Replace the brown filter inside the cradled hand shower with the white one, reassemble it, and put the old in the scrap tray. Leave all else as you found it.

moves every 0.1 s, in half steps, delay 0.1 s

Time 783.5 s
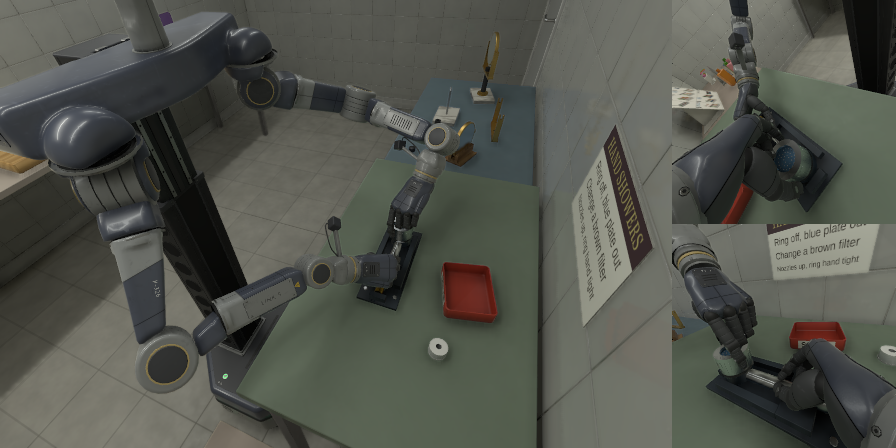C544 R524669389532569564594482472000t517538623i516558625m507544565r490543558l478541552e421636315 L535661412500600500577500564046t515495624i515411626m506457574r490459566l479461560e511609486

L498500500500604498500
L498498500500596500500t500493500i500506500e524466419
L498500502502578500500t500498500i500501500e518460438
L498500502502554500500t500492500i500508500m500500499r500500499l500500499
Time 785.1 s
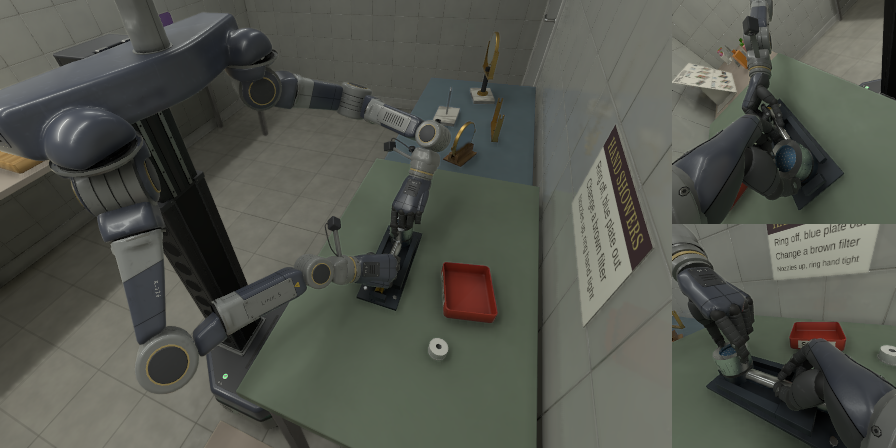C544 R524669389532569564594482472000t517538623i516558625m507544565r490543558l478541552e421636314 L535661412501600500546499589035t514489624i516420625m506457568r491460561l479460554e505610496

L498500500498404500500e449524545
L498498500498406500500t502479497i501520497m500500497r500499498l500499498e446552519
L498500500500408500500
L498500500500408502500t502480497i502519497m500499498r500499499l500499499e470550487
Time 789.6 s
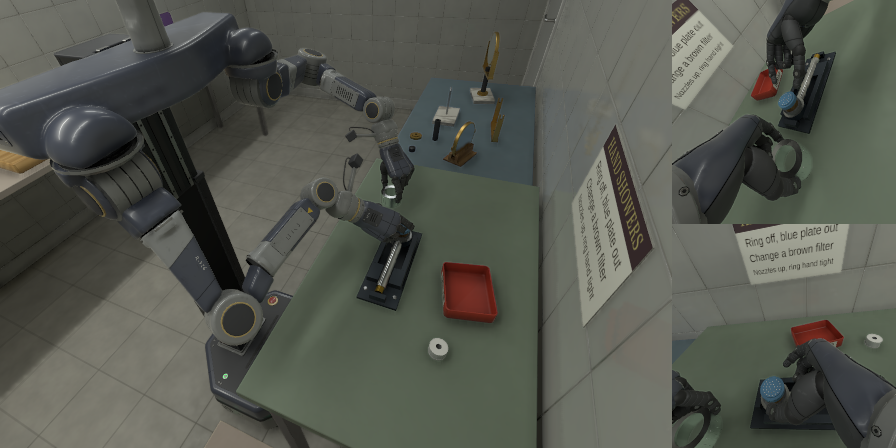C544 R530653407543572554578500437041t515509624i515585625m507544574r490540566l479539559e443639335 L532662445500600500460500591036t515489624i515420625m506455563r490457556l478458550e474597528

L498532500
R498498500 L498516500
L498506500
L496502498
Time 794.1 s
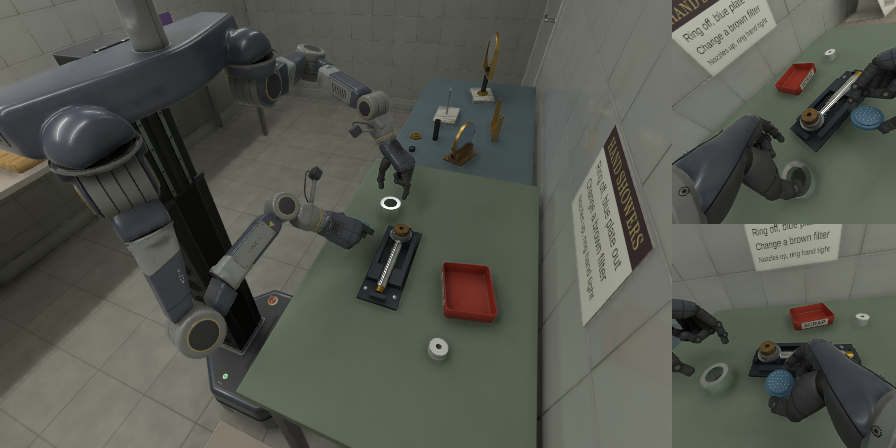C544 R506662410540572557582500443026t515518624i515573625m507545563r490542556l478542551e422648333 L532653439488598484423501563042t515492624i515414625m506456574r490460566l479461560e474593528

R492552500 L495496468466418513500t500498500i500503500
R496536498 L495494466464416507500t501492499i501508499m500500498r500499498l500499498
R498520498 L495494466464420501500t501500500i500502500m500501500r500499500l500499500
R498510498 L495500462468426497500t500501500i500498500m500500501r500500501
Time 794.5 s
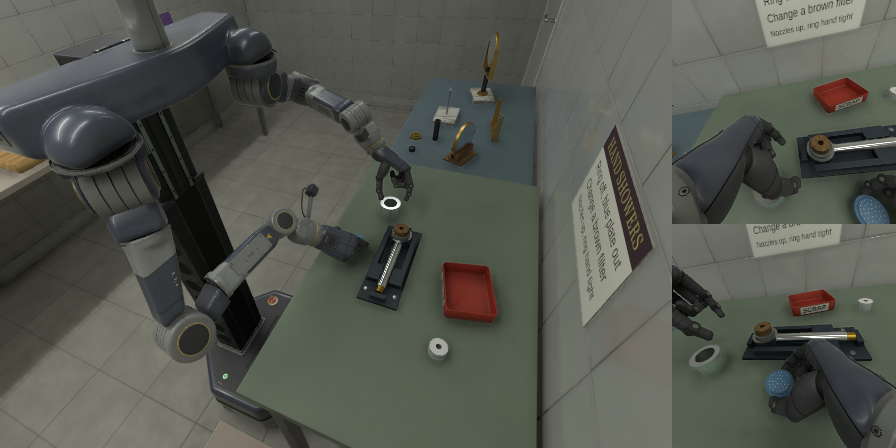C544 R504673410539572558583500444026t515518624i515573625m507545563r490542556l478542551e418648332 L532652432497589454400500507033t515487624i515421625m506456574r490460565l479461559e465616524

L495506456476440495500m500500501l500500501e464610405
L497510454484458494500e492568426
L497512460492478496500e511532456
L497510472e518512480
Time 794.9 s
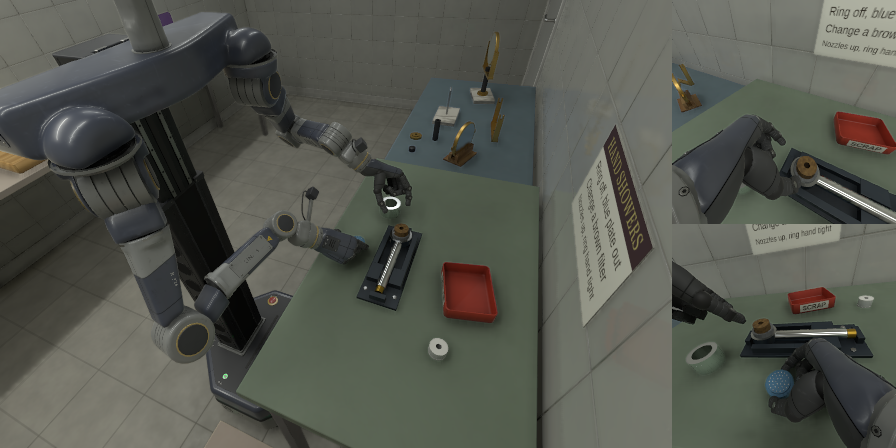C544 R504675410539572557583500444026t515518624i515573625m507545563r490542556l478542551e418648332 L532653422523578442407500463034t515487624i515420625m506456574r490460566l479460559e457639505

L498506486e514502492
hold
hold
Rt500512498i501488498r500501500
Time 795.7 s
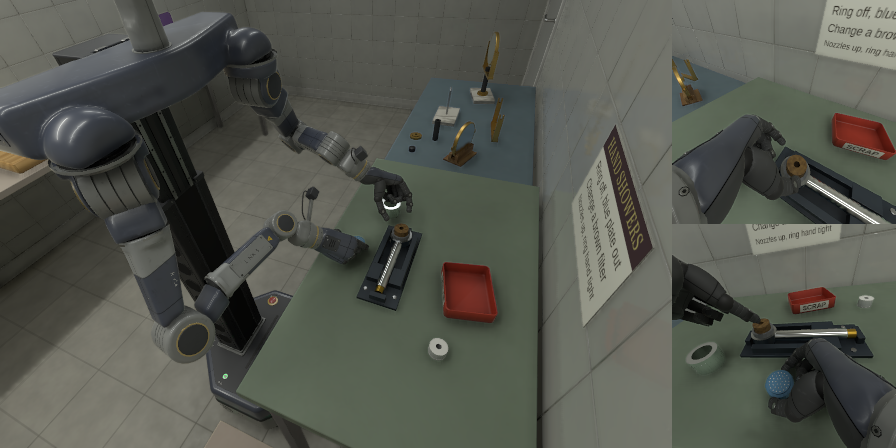C544 R504675410539572557583500444029t515516624i515575626m507545563r490542556l478542551e418648332 L532654418526578442408500460034t515488624i515420625m506456574r490460566l479460560e459641503

R498480498t500496500i500504500
R500468498t500493500i500509500m500499505r500499502l501498502
R504460494t500506500i500495500m499499511r500499510l501497509
R514458488500502500500t500514500i500488500
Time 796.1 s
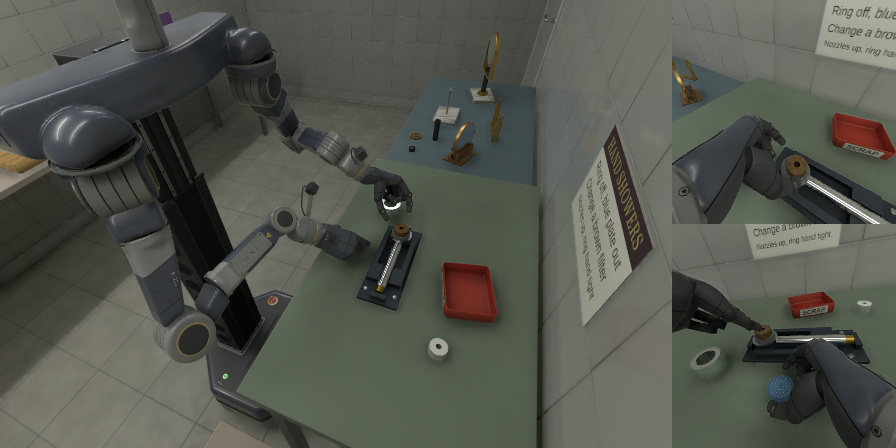C544 R504670410539572558583500444037t515511624i515581626m507544566r490541558l479540552e418648332 L532654418526578442408500460034t515488624i515420625m506456574r490460566l479460560e459641503

R526464479500506500500t500513500i500488500m500500506e518500504
R537476469500510500500t500512500i500487500e520498504
R547488461500514500500t500510500i501488500e522496501
R553494457498514500500t500510500i500493500e526492499
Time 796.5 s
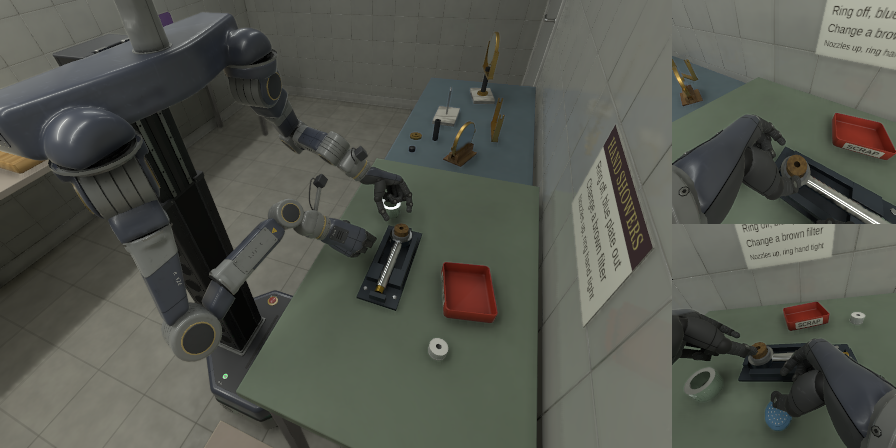C544 R512663404542572555579500439013t515527624i515565626m506544574r490540566l479538560e421648333 L532654418526578442408500460034t515488624i515420625m506456574r490460566l479460560e459641503

R553496457498514500500t501501500i501496499e528490497
R545500461498512500500t501508497i502488496m500500499r500500498l500501498e524490497
R535506469500510500500t500502499i500496499m499500500r500499500l500501500e518494498 L498500500
R524512479500508500500t500510497i501491497m500500498r500500498l500501498 L500506498
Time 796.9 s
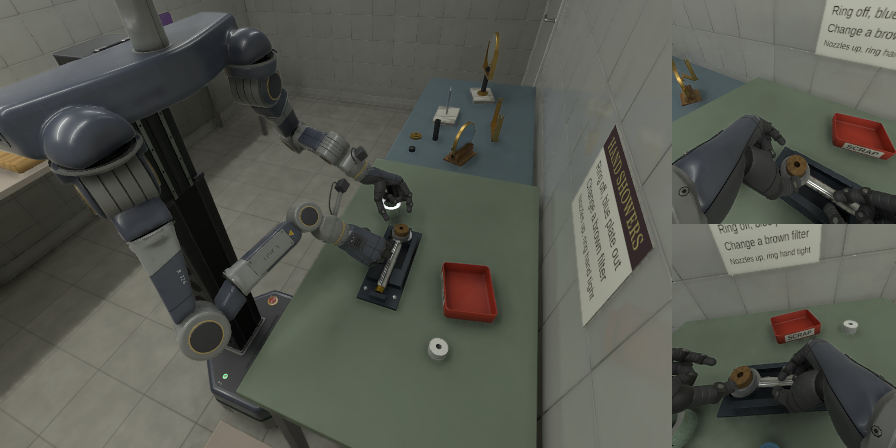C544 R523663396547573550573500432000t516535623i517554624m506544574r490540565l479539559e427646332 L532654418526578442408500460034t515488624i515420625m506456574r490460566l479460560e459641503

R512518488t501516495i502487495m500500497r500500497l500500497 L502512494
R504520496t502519493i503483492l501500497 L504522488
R500520498t500496502i499507502m500500502r500500502l500499502 L504528484
R498516500t500494502i499508503r500500502l500500502 L504530482
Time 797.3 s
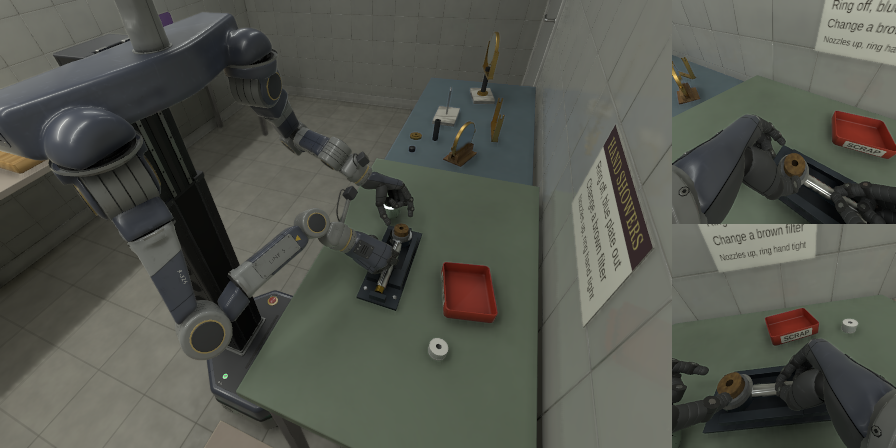C544 R526667393548573549572500430000t515541622i518550623m506544571r490540563l479539556e428646333 L533658416525578442408500460034t515488624i515420625m506456574r490460566l479460560e459642502

R496512500r500500502l500500502 L504528486t500495500i500504500
R496508500r500500501 L502520490t500494500i500505500
R498506500i499501500l501500501 L500510494i500505500
Rt500501500 Lt500496500i500505500
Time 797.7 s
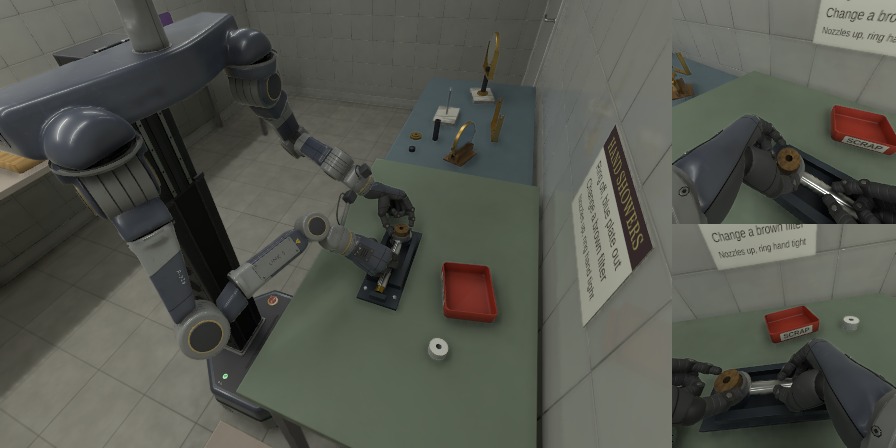C544 R526669393548573549572500430001t515535624i517558626m506544574r490540565l478539559e426646333 L534664414526578442408500460028t515483624i515423625m506456574r490460566l479460560e459643499

Rt500501500 L500500500t500496500i500505500
Lt500496500i500505500
Lt500496500i500505500
Ri499500500 Lt500496500i500505500
Lt500499500i500501500
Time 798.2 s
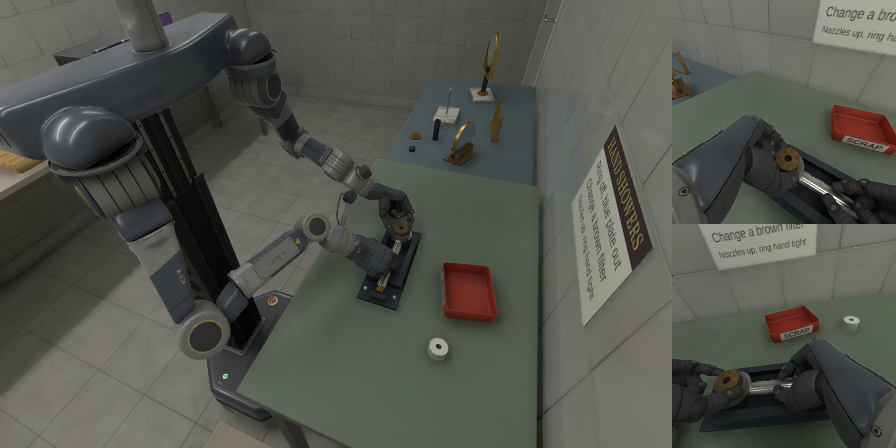C544 R526669393548573549572500430001t515535624i516558626m506544574r490540566l479539560e426647333 L534664413526578442408500460021t515479625i515430626m506456574r490460566l479460560e459644499

Lt500490498i501510498m500500498r500500498l500500499
Lt501480495i502519494m500500497r500500497l500500497
Rt500501500 Lt502475493i503523492m500500497l501500497
Lm500500497r500500497
Lt502475493i504524493m500500497r500500497l501499498
Rt500502500 Lm500500497l500500498
L498496500m500500497r500500497l500500498
L498494500m500500497l500500498
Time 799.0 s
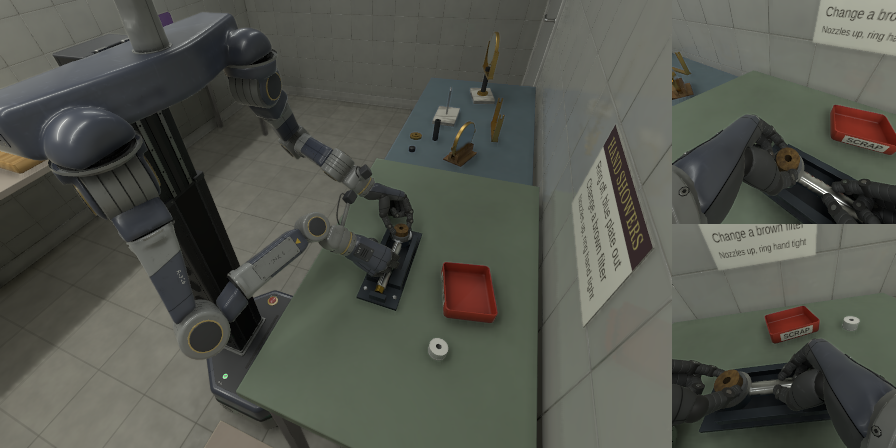C544 R526669393548573549572500430000t515535624i516558626m506544574r490540566l479539560e426647333 L534664413526578442408500460018t515477624i516432625m507456569r490460561l479460555e459644499

L498490500m500500497r500499497l500499498
L498486500
L498482498t504475493m500499497r500499498l500499498
L498478500
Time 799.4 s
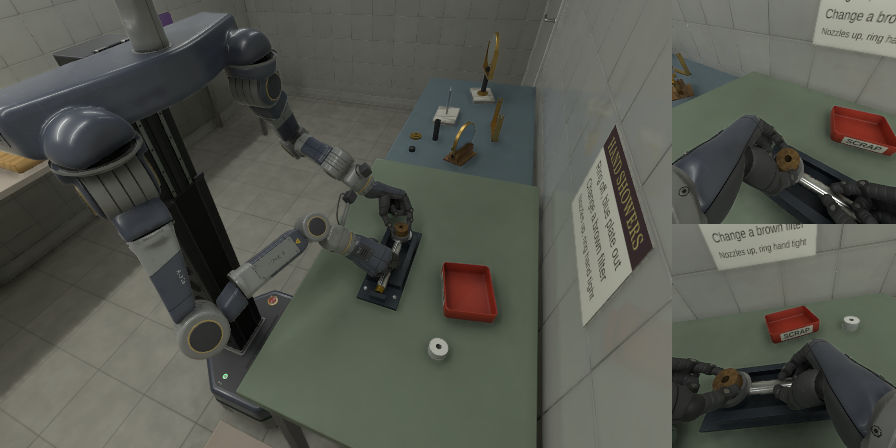C544 R526669393548573549572500430000t515536625i516558626m506544574r490540566l479539560e426647333 L534662414526578442408500460018t514477624i516432626m507456565r490459558l479459553e459644499

Ri499500499 L498478500
L498482500r499499499l500499499
L498486498
Ri499499500 L498490500
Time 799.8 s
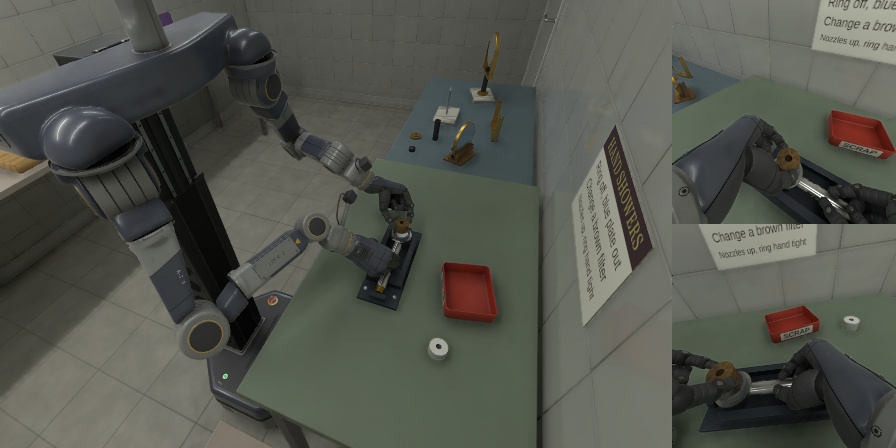C544 R526669393548573549572500430000t515536625i516559625m506544574r490540566l479539560e426647333 L534658414526578442408500460019t515477624i516432626m507455563r490459557l478459551e460644498

Lr500499499
hold
Rt500501499
hold
Ri499498500
hold
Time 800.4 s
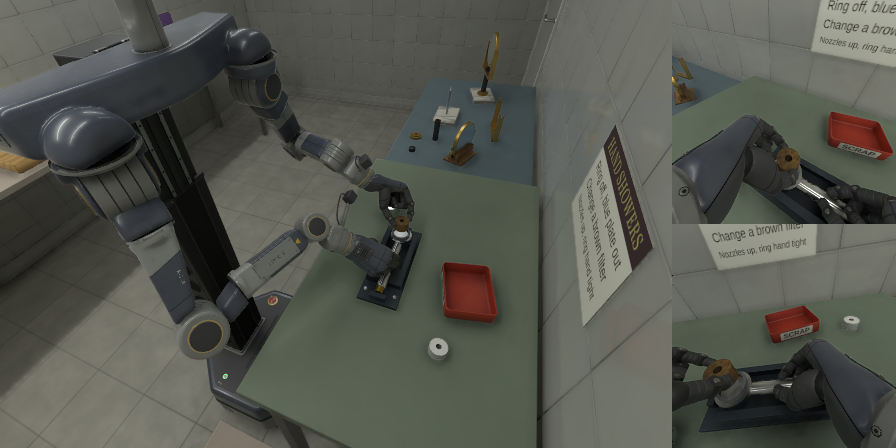C544 R526669393548573549572500430001t515535624i516558626m506544574r490540566l479539560e426647333 L534657414526578442408500460019t515477624i516432626m507455563r490457556l478458551e460644497

hold
R496504500
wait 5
Rt500502500i499499499
hold
hold
hold
Lt504474493i502523492r500499500
hold
Ri499498499
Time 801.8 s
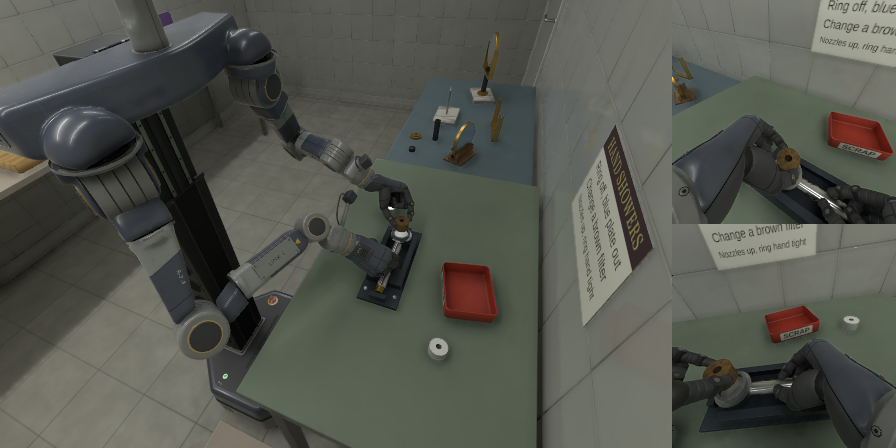C544 R526669393548573549572500430000t515536624i516559625m506544574r490540566l479539560e426647333 L534657414526578442408500460019t516477625i515432625m507455563r490457556l478458551e460644497

Rt501498500i499501499 L498498498
R496500500t500488500i498511499 L504494492
R496494500t500486500i498513499 L510490482t500475492
R498490500t500490500i498512500 L519488468502496500500
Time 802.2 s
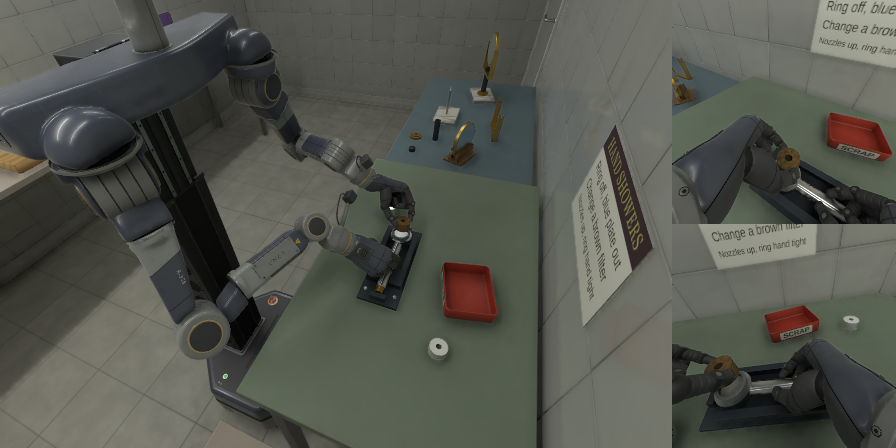C544 R526669393548573549572500430009t515530625i515564625m506544574r490540566l479539560e426647333 L535656412526578442408500460018t518477625i514432625m507455563r490457556l478458551e461645496

R498488498t500497500i500504501 L529488455504492502500e530526419
R498488498i501499501 L531494447504490504500e544516421
R498484498500502500500 L533498445504488502500e573494440
R498480498i500498500 L537496443504486502500
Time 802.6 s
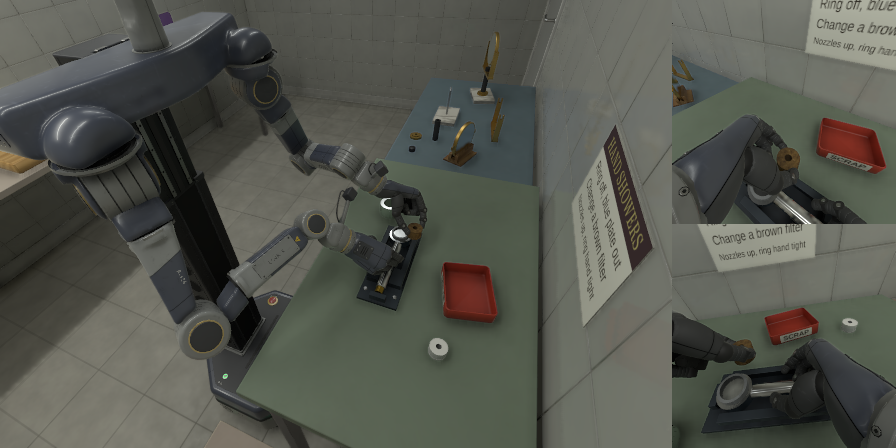C544 R526667393548573549571500430019t515524625i515571625m506544574r490540566l479539560e427646333 L542655403527580446411499455018t517477624i514431625m507455563r490457556l478458551e468649482

R500480496e512492492 L539494439504484502500
R502476480500504500500e508490488 L546496425506482502500
R503472462500510500500t500498500i500502500e504492488 L558498407508478504500
R506474438498516500500t500490500i500510500e498494486 L562500398508476506500t500476493i504524492
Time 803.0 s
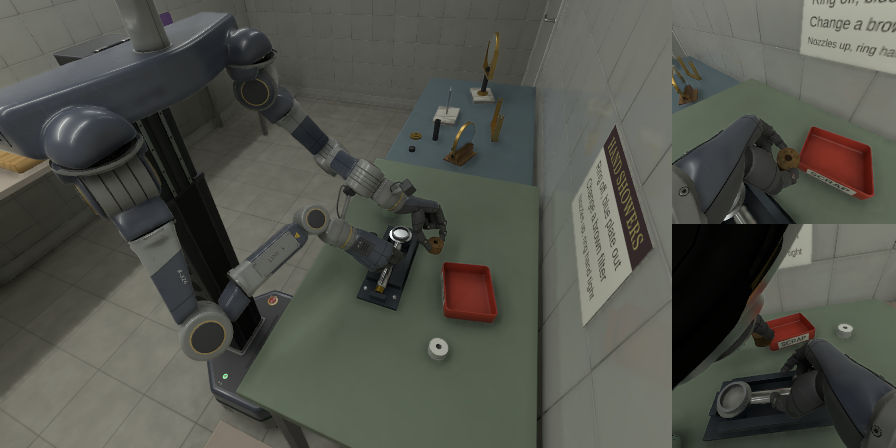C544 R526662390549573547569500428018t515524625i515570625m506544574r490540566l479539560e428645332 L553655388532583454418500443018t517477624i514431625m507455563r490457556l478458551e489642469

R512480416498522502500t500489500i500510500e492494484 L560502399508476506500
R514484400498526502500i500508500e490494484 L552508413506480506500
R515488390498528502500e490494482 L540514433504484504500
R515490388498530502500e496492480 L525518459504490502500
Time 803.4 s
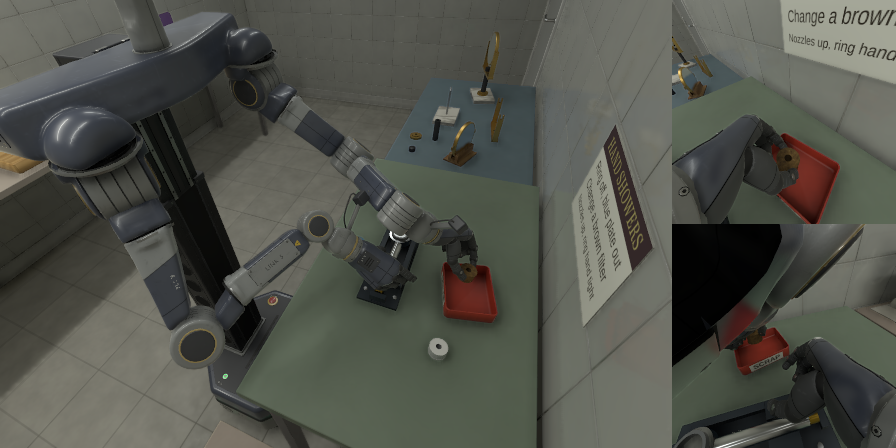C544 R530658370555574537556500417034t515513625i515580625m506544574r490540566l479539560e427644328 L566657368535587464429499430018t516477624i514431625m507455563r490457556l478458551e503627443

R515490388498530504500e502488480 L512518480502496502500
R517496392498528504500e502488482 L504514496
R516504400498524502500e500488484
R512514416498518502500e498492486
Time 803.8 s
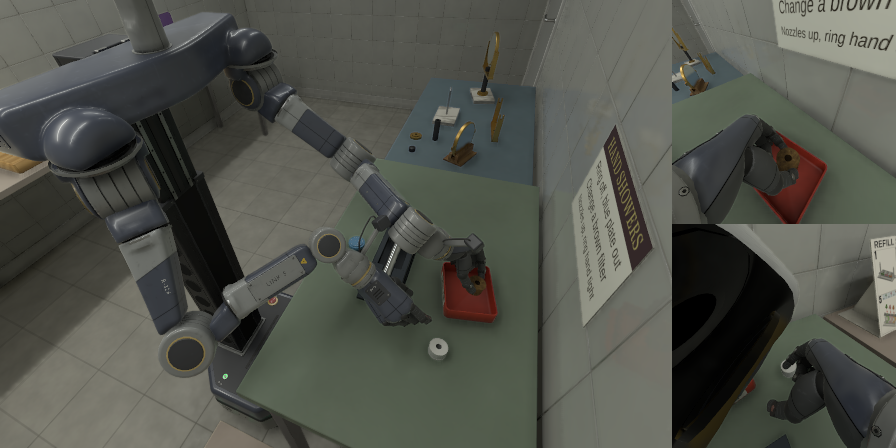C544 R534657345560576524537500407035t515513625i515581625m506544574r490540566l479539560e426642324 L569660364535588467431499427018t516477624i514431625m507455563r490457556l478458551e503622434

R510522434498512500500e496496490 L498498502
R507522454500506500500
R501518474 Lt499476493
R500510490
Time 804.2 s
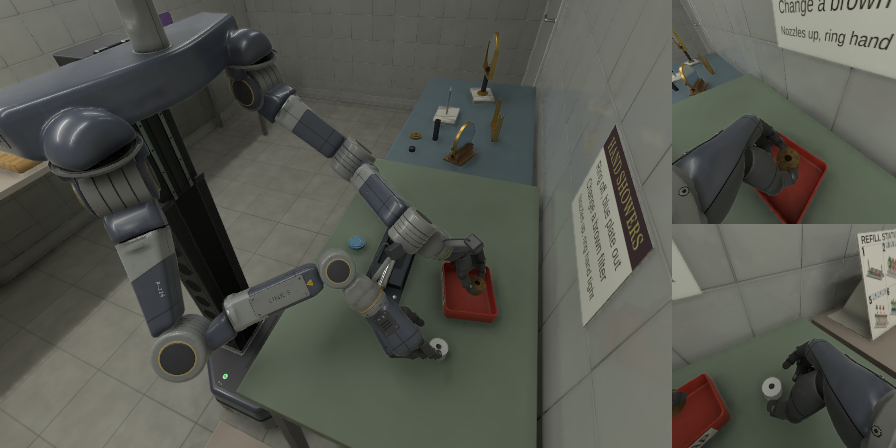C544 R536662331561577520530501405035t515513625i515581625m506544574r490540566l479539560e424641322 L569660364535588467431499427018t516477624i514431625m507455563r490457556l478458551e503622434

hold
hold
R498498502
Lt503476493
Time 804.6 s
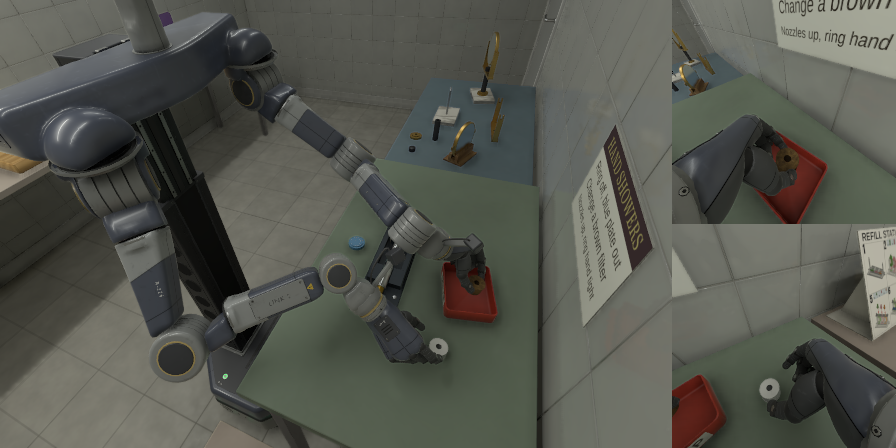C544 R536663330561577519530500405035t515513625i515581625m506544574r490540566l479539560e424641322 L569660364535588467431500427018t513477624i514431625m507455563r490457556l478458551e503622434

hold
R498498504
hold
hold
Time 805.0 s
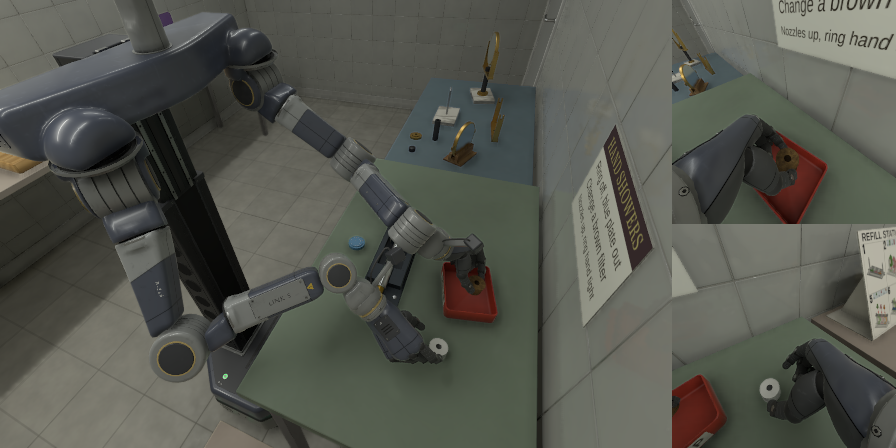C544 R536663331561577519530500405035t515513625i515581625m506544574r490540566l479539560e424641322 L569660364535588467431500427018t514477624i514431625m507455563r490457556l478458551e503622434

R500498502 L498500502
R504504504 L500506502
R508512506 L500516502
R514522508 L500528500
R518530508 L500534500500498498500
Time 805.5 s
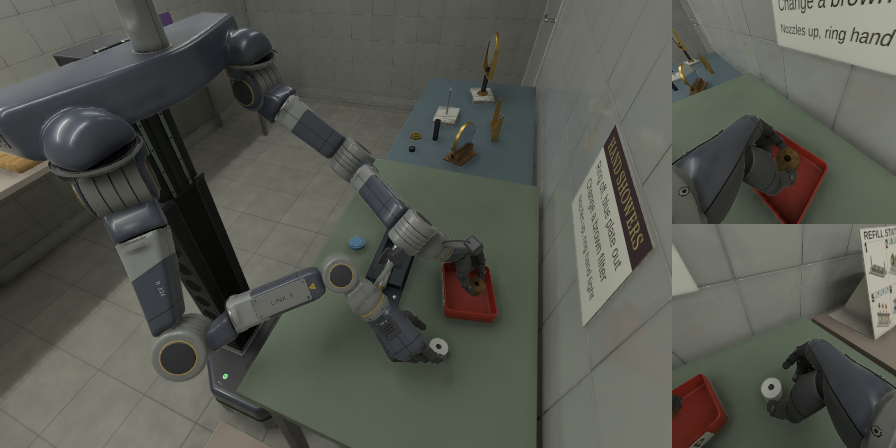C544 R537664331561577519530500405035t515513625i515581625m506544574r490540566l479539560e425641323 L569662364535588467431500427018t514477624i514431625m507455563r490457556l478458551e503623434

R518532508498500500500 L500534502
R516528506t500505500i500496500 L498528500
R510518506t500506500i500495500 L498516502
R504508504i500495500 L498508502
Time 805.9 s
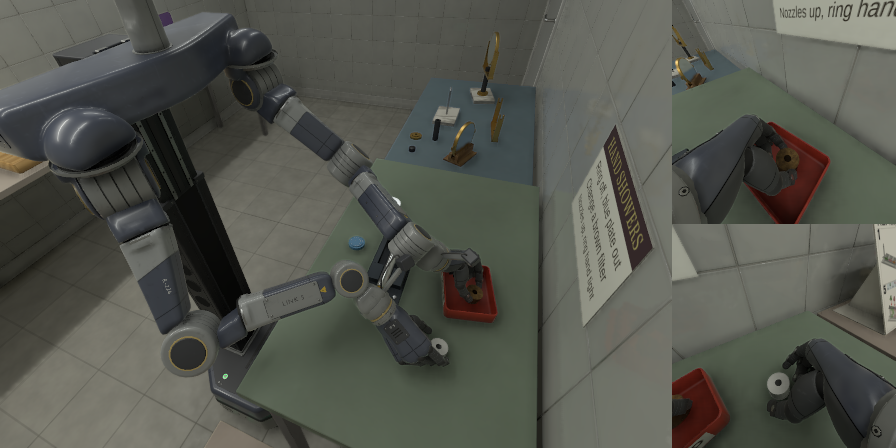C544 R541671332561577519530500405034t515513625i515580625m506544574r490540566l479539560e428641324 L569669363536587467432500427018t514477624i514431625m507455563r490457556l478458551e501624432

R500502502t500505500i500495500
Rt500504500i500495500
Rt500504500i500495500
Rt500504500i500495500
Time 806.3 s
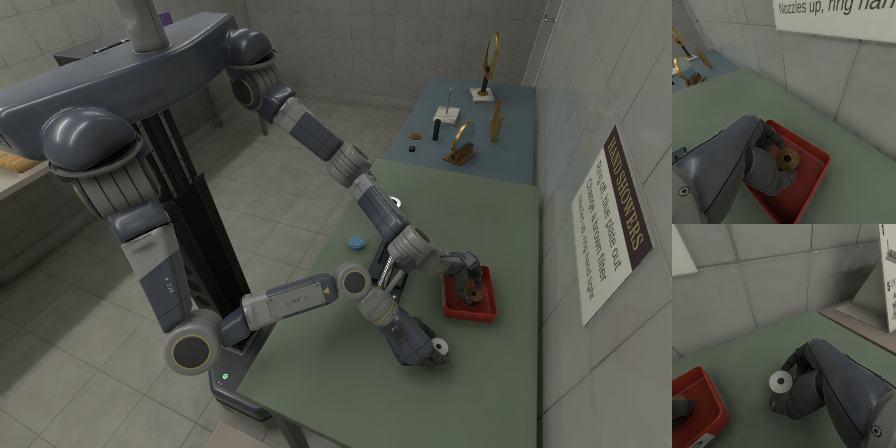C544 R542672333561577519530500405024t515520625i515574625m506544574r490540566l479539560e428641325 L569670364536587467432500427018t514477624i514431625m507455563r490457556l478458551e501625432

Rt500505500i500495500
Rt500504499i500495499 Lt503476493
Rt501513497i502487497m500500498r500501498l500500498 L498498504
R498500502t501522493i503478493m500500497r500500497
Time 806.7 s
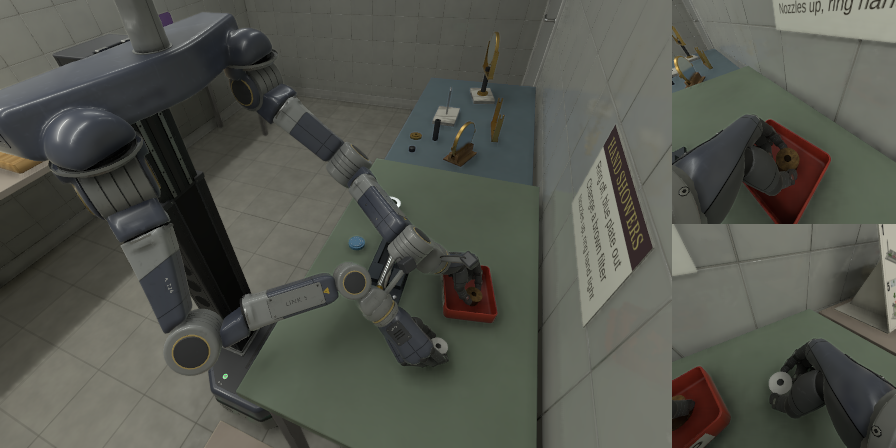C544 R542672333561577519530500405020t515522625i515570626m506544574r490540566l479539560e428641325 L569670364536587467432500427018t514477624i514431625m507455563r490457556l478458551e501625432

Rt502524493i503477493m500500497l501500497
Rt502525493i503476492m500500497r500500497
Rt502524493m500500497r500500497l501501497
Ri503476492m500500497r500500497
